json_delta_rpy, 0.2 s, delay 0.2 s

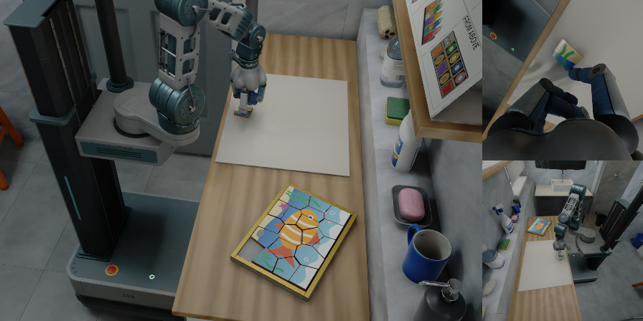R 368 141 69, 1 0 -100, 100 -8 1, 0, tips 0 22 127, 28 0 158, 0 -18 94, -29 0 158. Base. Camera 537 -1071 1047, -11 70 -71, 99 17 2

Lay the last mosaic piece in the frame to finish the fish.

{"arm": {"position": {"x": -5.7, "y": 8.1, "z": -0.9}}}
